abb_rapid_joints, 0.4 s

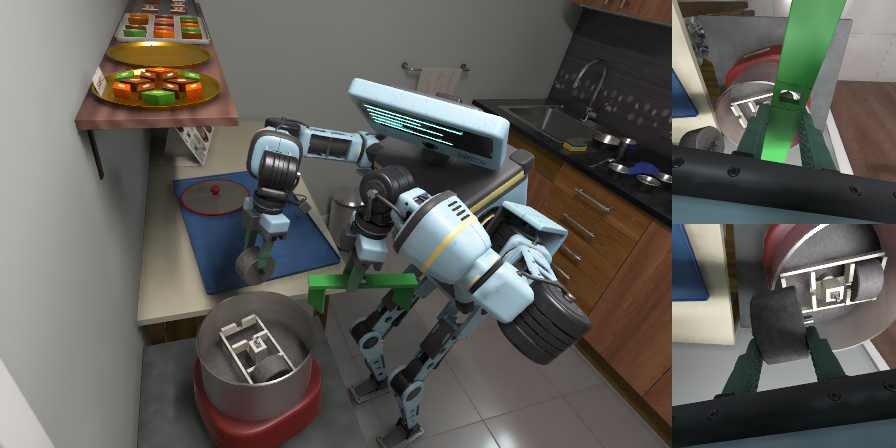R joints 128 14 -83 83 -93 94 -120, 567 -24 273, 26 4 -96, -16 99 0, 46. L joints 138 44 -80 112 107 -100 48, 447 177 332, 16 -7 -98, 39 92 0, 31. Torso joints 408. Base. Camera 808 638 870, -46 -68 -58, -86 50 10
T_ROB_R: MoveAbsJ [128.2,14.3,-83.0,83.3,-93.2,93.5,-120.2], vmax, fine, tool0;
T_ROB_R: g_MoveTo 45.6;
T_ROB_L: MoveAbsJ [137.7,44.2,-79.8,112.3,106.7,-99.8,48.2], vmax, fine, tool0;
T_ROB_L: g_MoveTo 31.1;
Set_torso [407.7];
Set_base [0.0,0.0,0.0];

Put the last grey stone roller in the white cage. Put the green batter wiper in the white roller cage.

T_ROB_R: MoveAbsJ [125.4,6.5,-85.8,72.0,-98.1,88.5,-122.4], vmax, fine, tool0;
T_ROB_R: g_MoveTo 33.2;
T_ROB_L: MoveAbsJ [137.8,44.1,-79.8,112.4,106.8,-99.8,48.3], vmax, fine, tool0;
T_ROB_L: g_MoveTo 23.2;
Set_base [-0.1,0.0,0.0];
